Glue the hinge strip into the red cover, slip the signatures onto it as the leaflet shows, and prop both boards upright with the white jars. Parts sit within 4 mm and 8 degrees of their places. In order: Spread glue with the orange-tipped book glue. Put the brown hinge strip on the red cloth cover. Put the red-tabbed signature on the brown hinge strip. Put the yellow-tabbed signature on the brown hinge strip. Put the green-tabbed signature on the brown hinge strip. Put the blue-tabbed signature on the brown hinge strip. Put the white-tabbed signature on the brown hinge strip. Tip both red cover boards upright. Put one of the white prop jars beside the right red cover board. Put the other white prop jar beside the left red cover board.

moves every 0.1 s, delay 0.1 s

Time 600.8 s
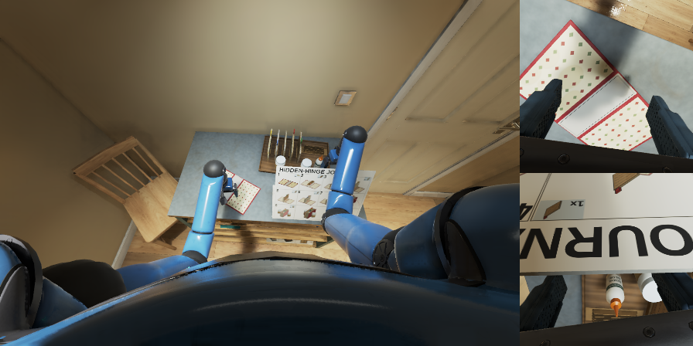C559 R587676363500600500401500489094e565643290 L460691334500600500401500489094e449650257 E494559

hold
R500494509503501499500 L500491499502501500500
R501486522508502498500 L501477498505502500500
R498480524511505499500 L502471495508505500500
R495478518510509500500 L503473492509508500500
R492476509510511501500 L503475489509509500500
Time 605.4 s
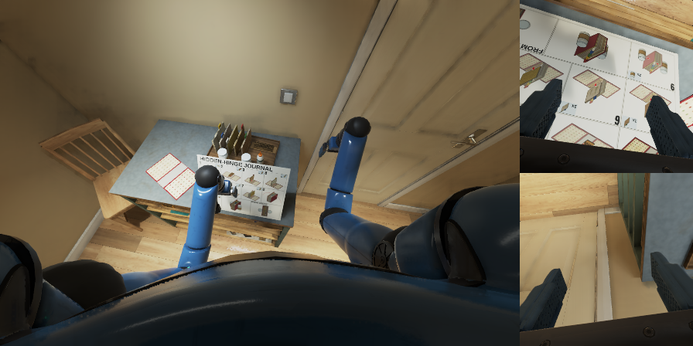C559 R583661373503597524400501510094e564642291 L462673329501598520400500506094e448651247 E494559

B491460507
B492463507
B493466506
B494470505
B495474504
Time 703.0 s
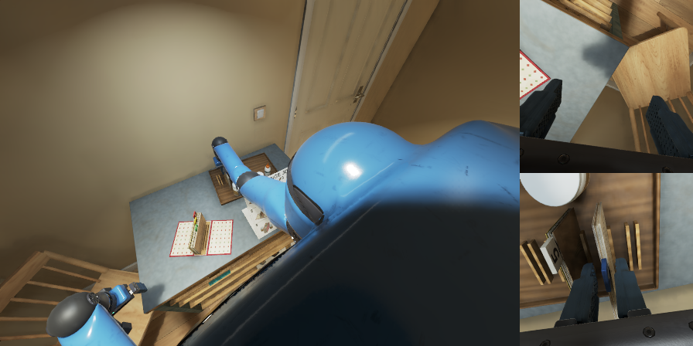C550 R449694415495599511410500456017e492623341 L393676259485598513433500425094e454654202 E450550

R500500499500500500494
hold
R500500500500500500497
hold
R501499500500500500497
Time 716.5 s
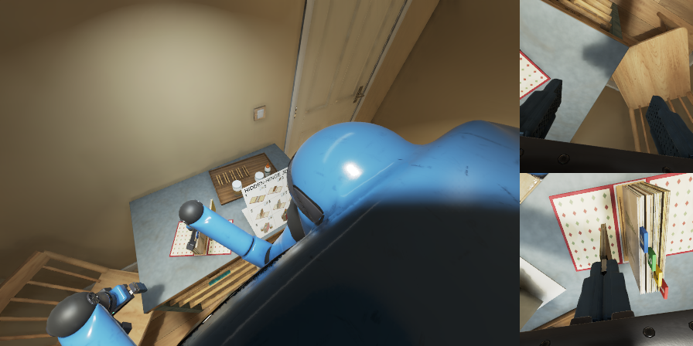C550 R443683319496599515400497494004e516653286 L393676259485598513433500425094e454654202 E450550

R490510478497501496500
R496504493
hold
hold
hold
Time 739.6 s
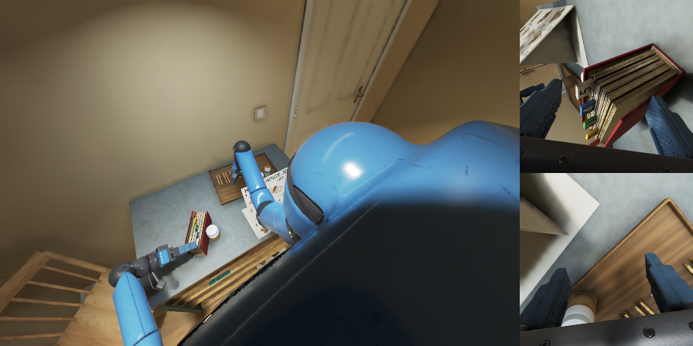C550 R479688389496599487400497509083e510642323 L426695308564555553436577497093e441650218 E450550

R523499524498482498500
R523498524500482499500
R523498525501482499500
R524502527502484500500
R526508530502489500500
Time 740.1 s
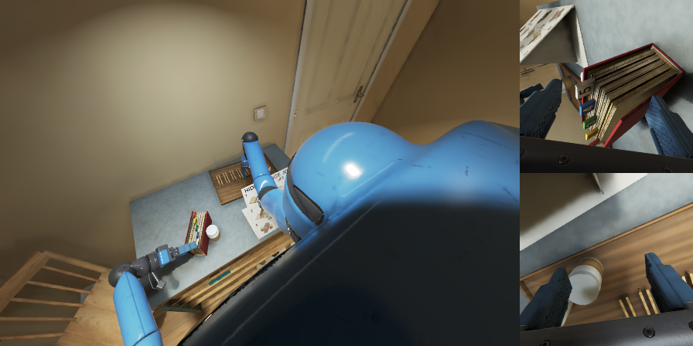C550 R491688403504599485403500474083e511635335 L426695308564555553436577497093e441650218 E450550

R522509525501494500500
R511504512
hold
hold
hold
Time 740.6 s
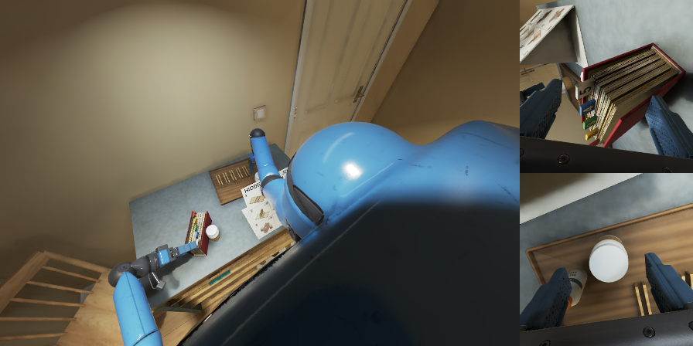C550 R500691412505599486407500463083e513629342 L426695308564556553436577497093e441650217 E450550

hold
hold
R500512501
R499523502500501500495
R499526501
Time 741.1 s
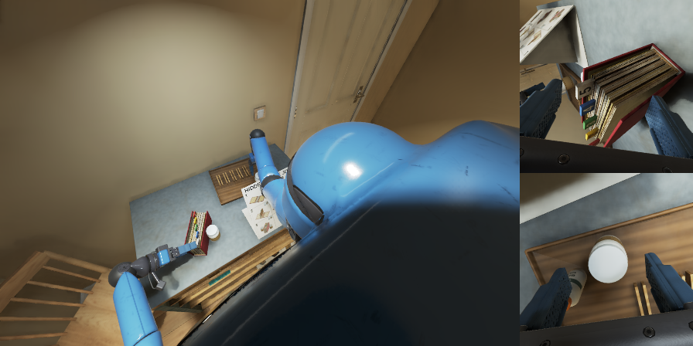C550 R500693413505599487407500463083e513629343 L426695308564555553436577497093e441650218 E450550

R500524501501500501492
R500520500
R500515500501500500492
R500508500
R500502500500500500500
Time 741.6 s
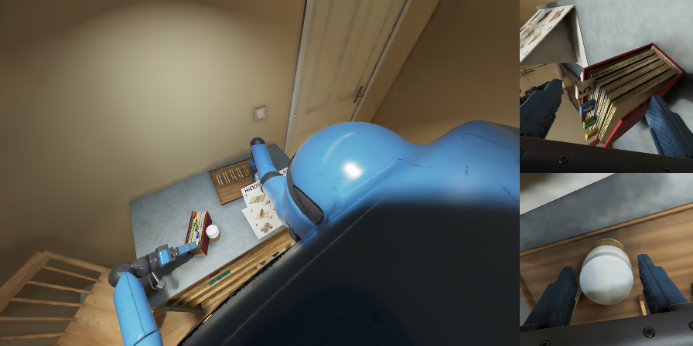C550 R499705413505599487407500464067e513627345 L426695308564555553436577497093e441650218 E450550

hold
R500499499500500500492
hold
R500500500500500500492
hold
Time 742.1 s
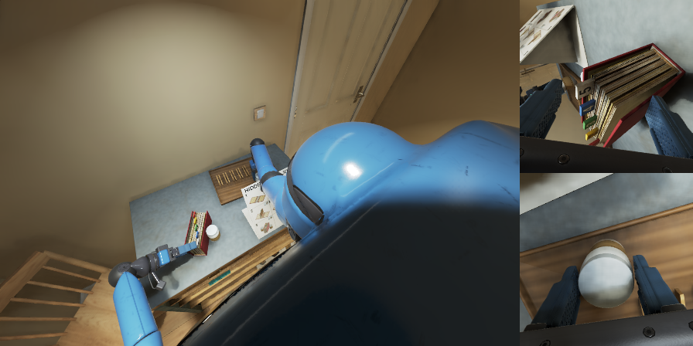C550 R499705413505599487407500464059e513627345 L426695308564555553436577497093e441650218 E450550

R500500500
R500500500500500500492
hold
hold
R500488500
R498475499
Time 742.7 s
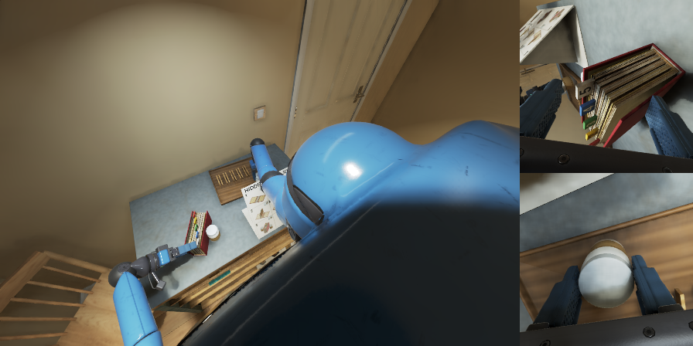C550 R499705413505599487407500464056e513627344 L426695308564555553436577497093e441650218 E450550

R488466493500498500500
R477463484500496500500
R467469477500492500500
R461478473499488500500
R459484472499486501500
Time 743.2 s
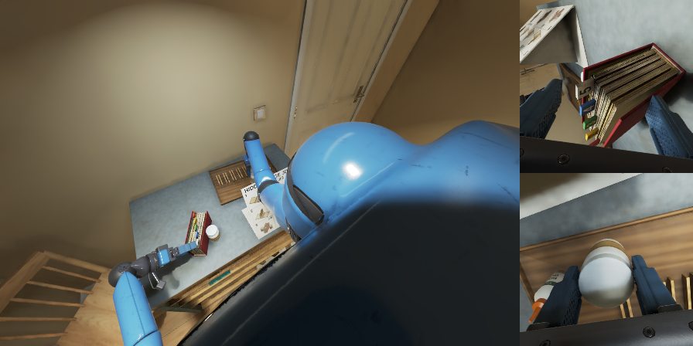C550 R488689405506599488410500456056e508634335 L426695308564555553436577497093e441650218 E450550

R458486473501486502500
R458487473503487502500
R458487474505487503500
R458487473506487505500
R458487473506487505500
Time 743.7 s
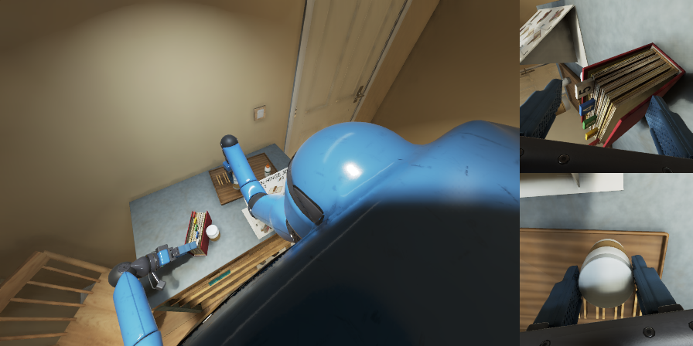C550 R467682392505600494423500436056e502638326 L426695308564555553436577497093e441650217 E450550

R458486473506487504500
R458486473505488504500
R458487472503488504500
R458487472502488503500
R458487471502487502500
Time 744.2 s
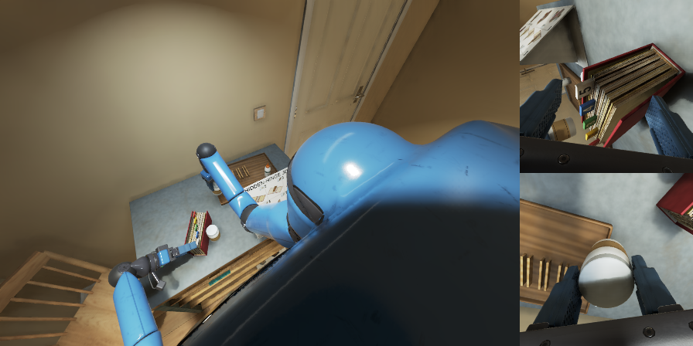C550 R444675376497600504441501419056e496641317 L426695308564555553436577497093e441650218 E450550

R459489470502487501500
R459491469501487500500
R460493469500487499500
R462497467499486497500
R465502467497486494500
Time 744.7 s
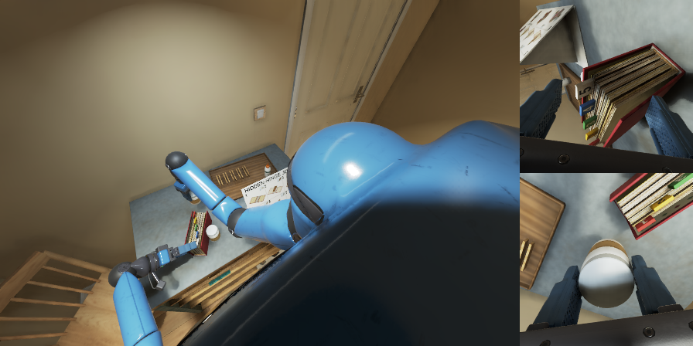C550 R421671359496600505463503407056e485638312 L426695308564555553436577497093e441650218 E450550

R470508468496486492500
R476513469495486491500
R481520470496486492500
R484527470498487494500
R490535471500488497500
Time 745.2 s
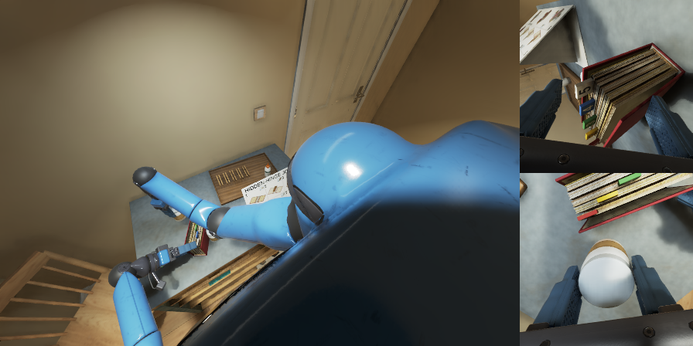C550 R405679340512599499493500400056e470629307 L426695308564555553436577497093e441650218 E450550

R496540474500490499500
R505544479500494500500
R510541485
R509525492
R503507498
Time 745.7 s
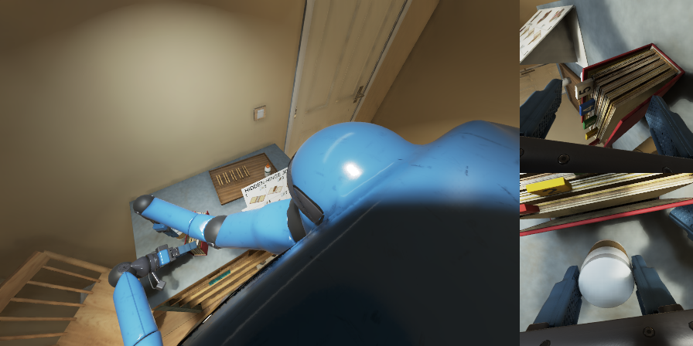C550 R405700329514599500505500400056e471632302 L426695308564555553436577497093e441650218 E450550

hold
hold
hold
hold
hold
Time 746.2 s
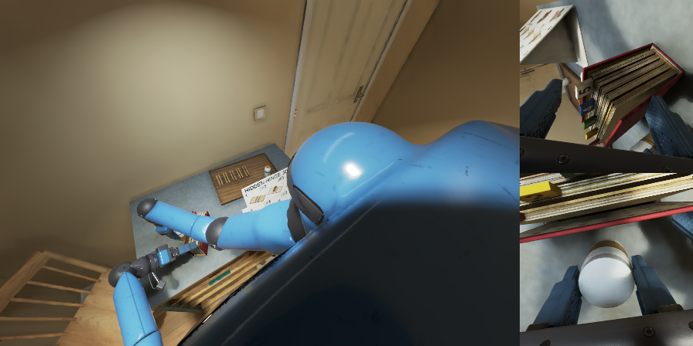C550 R405702328514599500505500400056e472633301 L426695308564555553436577497093e441650218 E450550

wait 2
R509504500
R518510500
R518509500
R512504500
R506501500500501499500
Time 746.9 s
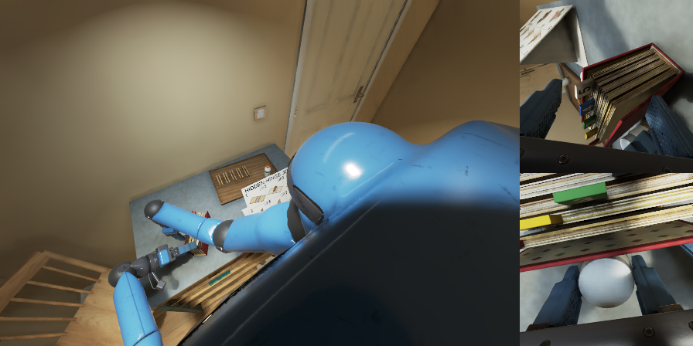C550 R411706328513599500505500400056e478638300 L426695308564555553436577497093e441650218 E450550

R502501500
hold
hold
hold
R501499500
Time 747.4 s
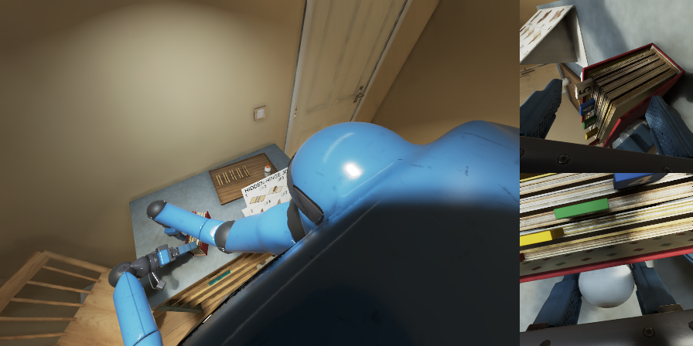C550 R412707328514599500504500400056e478637300 L426695308564555553436577497093e441650218 E450550

hold
hold
hold
R500500499500500500516
hold
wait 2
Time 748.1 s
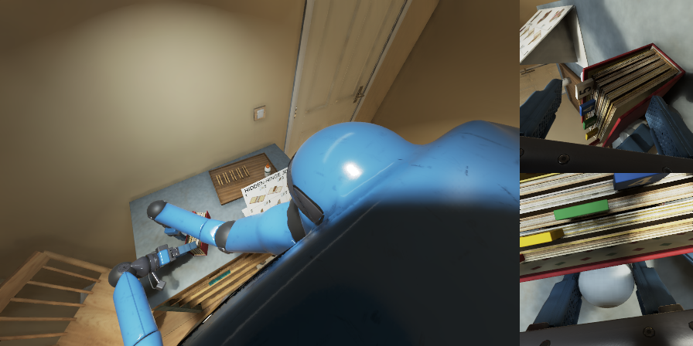C550 R412707328514599500504500400056e478638300 L426695308564555553436577497093e441650218 E450550

hold
hold
R500492500 L498499496
R498478500 L494497488
R498465500 L492494480
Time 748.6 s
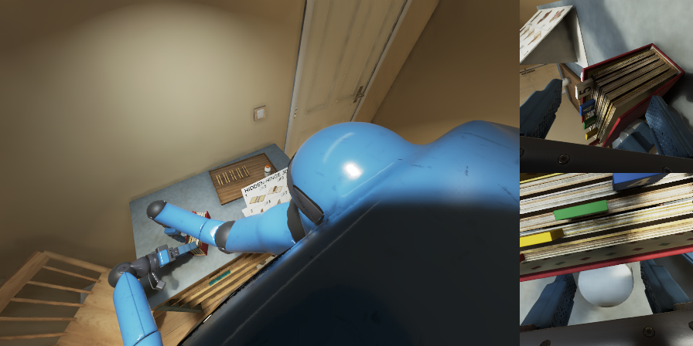C550 R412705328514599500504500400072e478638300 L426695307564555553436577497093e441650217 E450550

R500457500501500500500 L493489474
R509459500502500502505 L490482472501499501500
R523466501503499505500 L483474475501498501500
R534474502505499508511 L478468479501498501500
R540481503506499509500 L476466481501498501500
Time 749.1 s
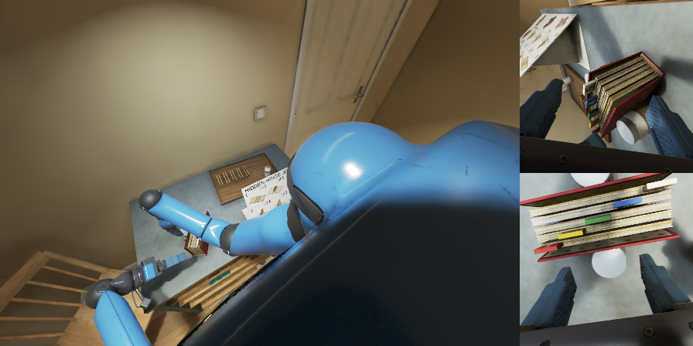C550 R418683329508600504505504400072e489644297 L418685293562556555435576496093e444652210 E450550

R542484504506499509517 L475466482501497501500
R542484504506499509500 L474465482502497501500
R542484503506499509519 L479473486
R541484503506499510500 L490488493
R532488502505500508500 L498497499500500500500
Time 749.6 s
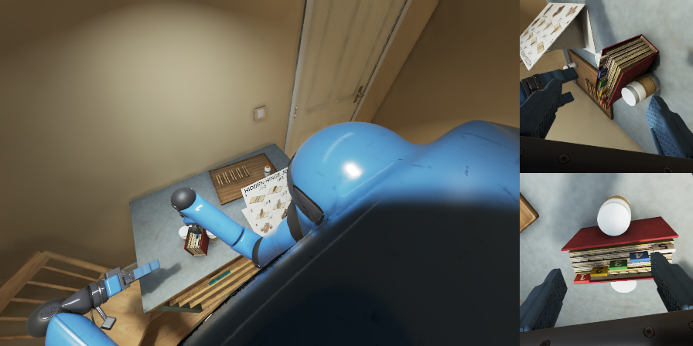C550 R441674331489598516505516401094e514653289 L406669284559555559434575495093e439651209 E450550

R516495501
R504499501501500500500
hold
R498501500
hold
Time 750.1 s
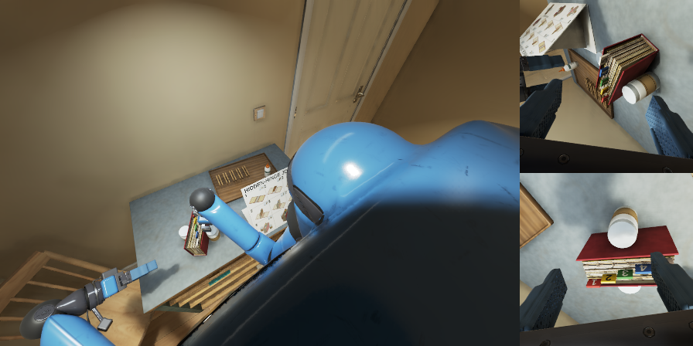C550 R447671332484597519504520402094e517653287 L406668284559555559434575495093e439651209 E450550

hold
R501500499
R500501500
hold
hold
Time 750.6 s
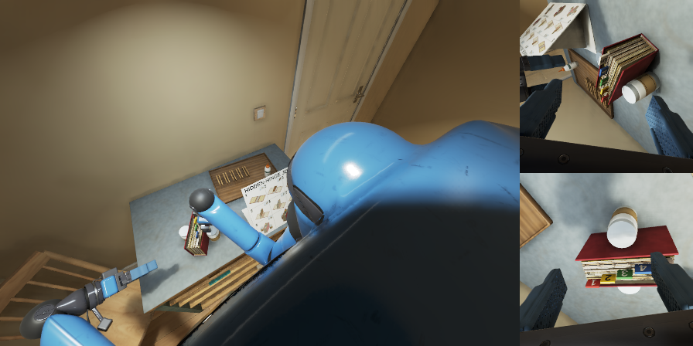C550 R446672332484597519504520402094e517653287 L406668284559555559434575495093e439651209 E450550

hold
hold
hold
hold
hold
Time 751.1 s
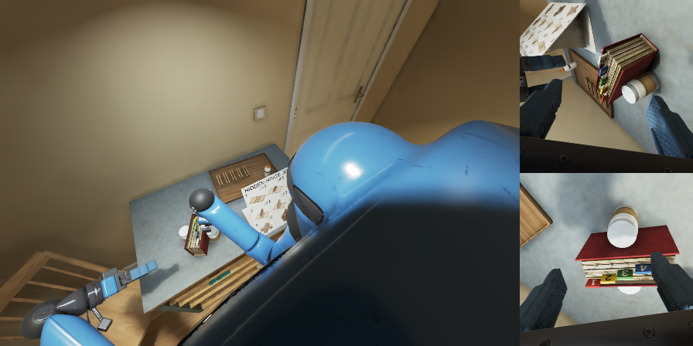C550 R446672332484597519504520402094e518653287 L406668284559555559434575495093e439651209 E450550

hold
hold
hold
hold
hold
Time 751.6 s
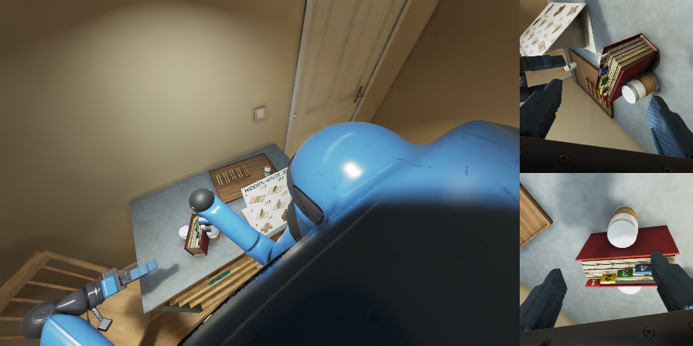C550 R446672332484597519504520402094e518653287 L406669284559555559434575495093e439651209 E450550

done
